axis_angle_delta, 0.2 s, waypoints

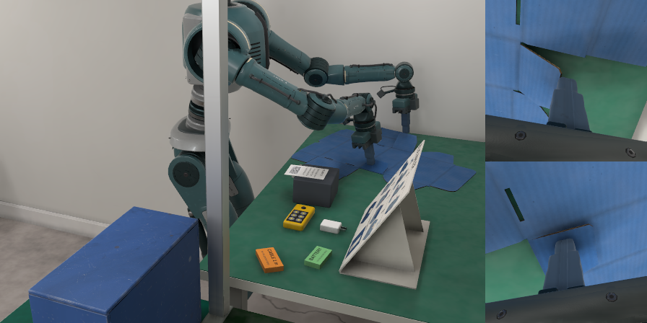R 500 50 21, 22 11 -97, 49 85 21, 0. L 627 279 57, 13 -5 -99, 48 88 2, 0. Base. Camera 382 -1747 753, -15 91 -39, 99 17 0

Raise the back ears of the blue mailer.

right position: 0.0 -0.1 -0.3; rotation: -0.80 0.59 -0.14 0.1; gripper: 0.0
left position: -1.2 -2.2 1.4; rotation: -0.80 0.59 0.07 0.6
base: 0.0 0.0 0.0
